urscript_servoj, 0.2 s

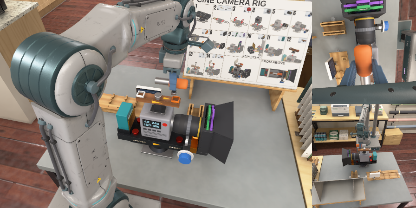R joints 24 0 6 103 0 77 73, 431 -115 343, 0 0 -100, -100 1 0, 31. Torso joints 580. Base. Camera -112 -196 795, 68 18 -71, 23 -97 -2
servoj([0.4105, 0.0012, 0.1097, 1.8007, -0.0009, 1.3358, 1.2754])
rq_move(184)
set_torso([0.580])
set_base([0.000, 0.000, 0.0000])

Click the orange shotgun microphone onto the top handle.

servoj([0.4218, -0.0124, 0.0966, 1.8212, -0.0023, 1.3318, 1.2520])
rq_move(207)
set_base([0.000, 0.000, -0.0001])
